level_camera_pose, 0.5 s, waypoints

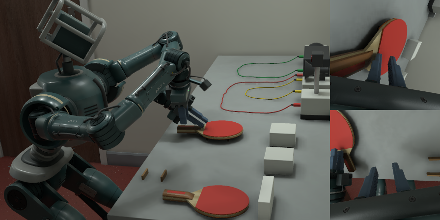R 21 569 1449, 6 97 25, -19 26 -95, 30. L 90 671 1645, 79 59 -17, 58 -80 -13, 14. Base. Camera 723, -3 35 94, 100 7 0
R505642612506597525481526405030 L522668661579559483558420487014 B500500500

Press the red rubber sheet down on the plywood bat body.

L521666662578561483559421487014
